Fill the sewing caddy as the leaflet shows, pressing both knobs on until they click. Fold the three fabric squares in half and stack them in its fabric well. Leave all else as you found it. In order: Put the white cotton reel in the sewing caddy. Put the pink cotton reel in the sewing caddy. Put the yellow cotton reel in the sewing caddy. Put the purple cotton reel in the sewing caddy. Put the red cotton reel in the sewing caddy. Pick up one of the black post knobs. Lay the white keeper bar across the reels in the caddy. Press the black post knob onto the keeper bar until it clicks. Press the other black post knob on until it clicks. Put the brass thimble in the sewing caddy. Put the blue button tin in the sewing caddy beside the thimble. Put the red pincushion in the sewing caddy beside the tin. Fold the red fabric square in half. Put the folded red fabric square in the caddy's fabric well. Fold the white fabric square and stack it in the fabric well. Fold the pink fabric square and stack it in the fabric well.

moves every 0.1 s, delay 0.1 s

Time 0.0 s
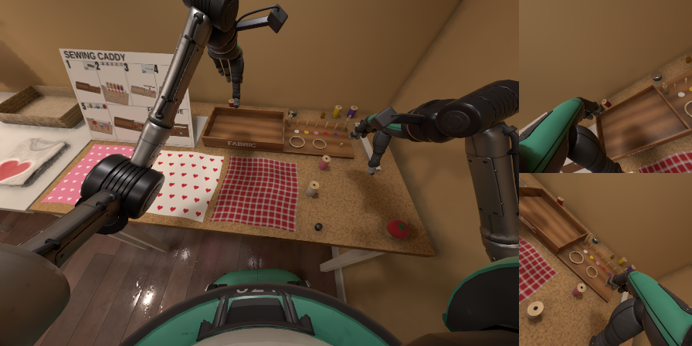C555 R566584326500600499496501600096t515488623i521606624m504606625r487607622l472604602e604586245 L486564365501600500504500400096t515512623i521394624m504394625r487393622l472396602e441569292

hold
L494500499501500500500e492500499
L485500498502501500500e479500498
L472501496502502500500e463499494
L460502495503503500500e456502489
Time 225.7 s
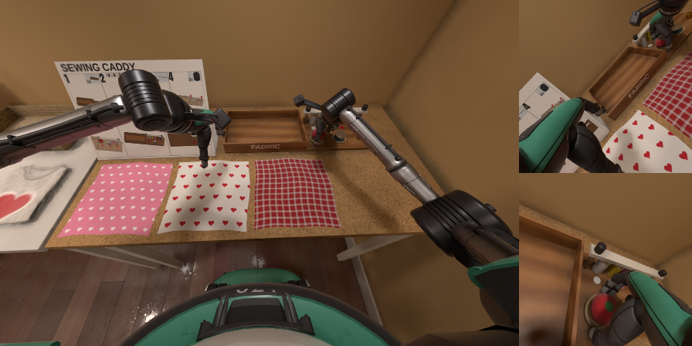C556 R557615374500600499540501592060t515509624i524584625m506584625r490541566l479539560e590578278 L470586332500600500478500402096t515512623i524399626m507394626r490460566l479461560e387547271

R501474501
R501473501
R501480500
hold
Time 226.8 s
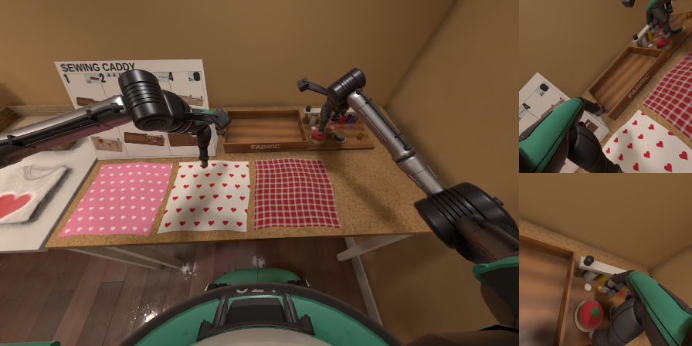C556 R557604374500600499540501592060t515509624i524584625m506584625r490541566l479539560e591576280 L470586332500600500478500402096t515512623i524399626m507394626r490460566l479461560e387547271

R498490488500495500500t500505500i500495500m500495500 L513509495t500485501i500508499m500511499
R498496477500491500500t500504500i500495500m500495500 L516511493500498500500t500489500m500511500
R498501471500488500500t499500500i500499500m500499500 L519511492t500492499i500503498m500512500
R499503470500488500500t500505500i500498500m500497500r500500499l500500499 L519511492500498500500t500490500i500505499m500512500
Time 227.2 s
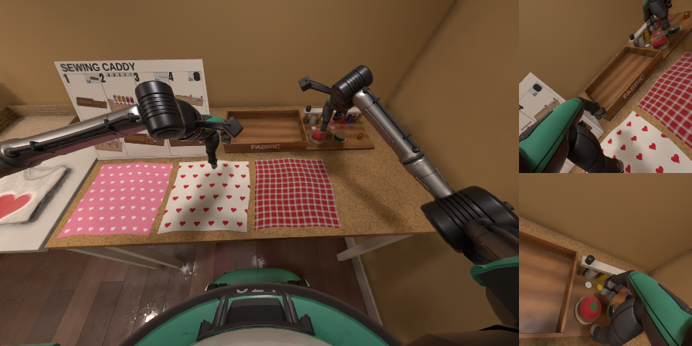C556 R556601369500600500534500594050t515514624i524579625m506579626r490541566l479539560e594576277 L475589330500600499480499402075t515497625i523408626m507405625r490460566l479461560e391549274

R498504470499488500500t500501500m500499500r500499500l501500500 L518512492t500488500i500511500m500512500
R497504470499488500500t500502500i500498500m500498500e522496478 L517512493500498500500t500495500i500512500m500511500
R497503470499488500500i500499500m500500499 L518512493500498500500t500497500i500506500m500505500
R497503470499488501500m500501500 L518512493501498500500t500498500i500505500m500503500
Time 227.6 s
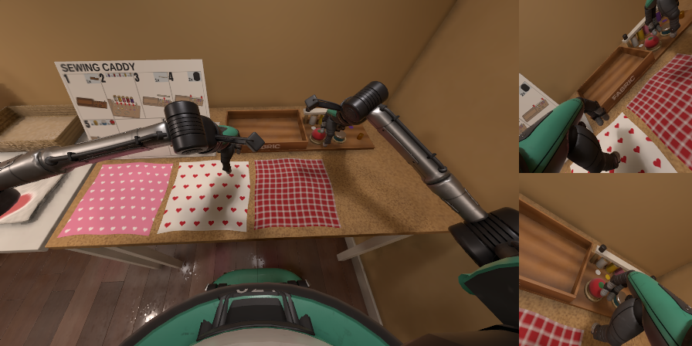C556 R555602356500600500516500599046t515516624i524577625m506577625r490540566l479539560e603576268 L483594327500600499483499402052t515485625i523418625m507420625r490460566l479461560e396554278

R498503470499488501500m500501500r500501500 L518512492i500501500m500502500
R498503470500488500500 L518512492500498500500t501488498i500506499m500507498r500500497l500500498e516507509
R498503470500487500500 L517513493t500499500i500501500m500501500r500500499l501500500
R498503470499488500500 L516514494500498500500i500501500r500500501
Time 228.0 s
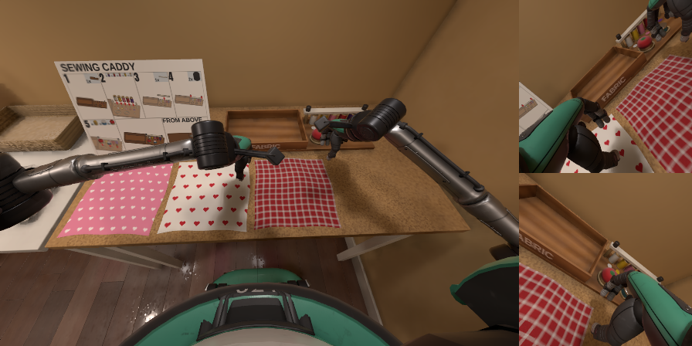C556 R554604343500600499498501600046t515516624i524577625m506577625r490540566l479539560e612572257 L490600324500600500485500401043t515482624i523423625m507425625r490460566l479461559e402558282

R498506471499488500500 L515516494l500500501
R498508473500488500500 L514516495r500500501
R499512475500489500500 L512517496
R499516477499491501500 L511518496
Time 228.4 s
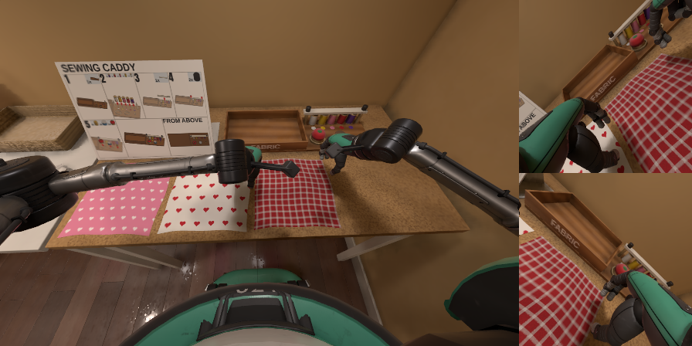C556 R554606331500600500480501598046t515516624i524577625m506577625r490540566l479539560e620565248 L497607322500600499487499401044t515483625i523423625m507424625r490460566l479461560e409562284

R499521481499492501500 L511520496
R500524484500492500500 L510519497
R501521487500494500500 L508516498e508505502
R501515491500496500500 L506511498
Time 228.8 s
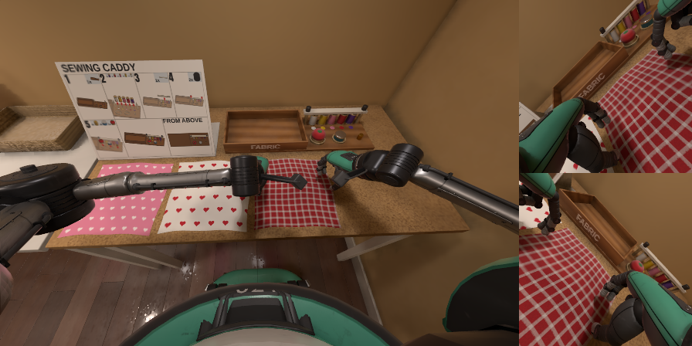C556 R553615323500600499468501595046t515516624i524577625m506577625r490540566l479539560e624558242 L501615321500600499487499401044t515483625i523423625m507424625r490460566l478461560e413567285

R500508495 L503505499
R500502498500499500500
hold
hold
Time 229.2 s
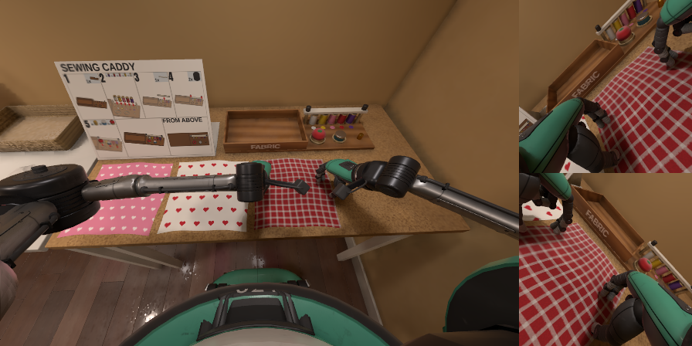C556 R554619320500600499464501593046t515516624i524577625m506577625r490540566l479539560e625556240 L503618320500600500487500401044t515483625i523423625m507424625r490460566l478461560e414567285

hold
R500501500 L500500500
R500502500 L500502500
R500503500 L500503500
R500503500 L500503500
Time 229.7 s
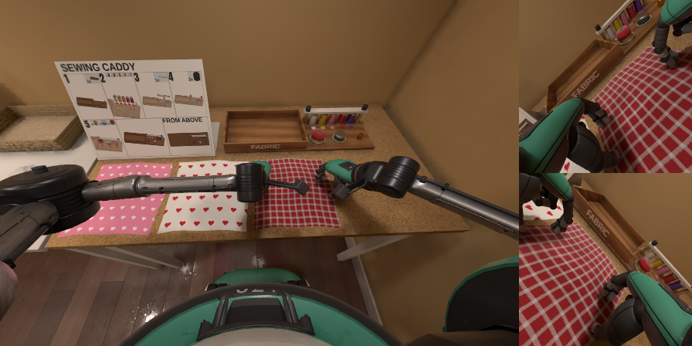C556 R554619320500600499464501593046t515516624i524577625m506577625r490540566l479539560e625557240 L503619320500600500487500401044t515483625i523423625m507424625r490460566l478461560e414567285

R500503500 L500503500
R500503500 L500503500
R500504500 L500503500
R500504500 L500504500
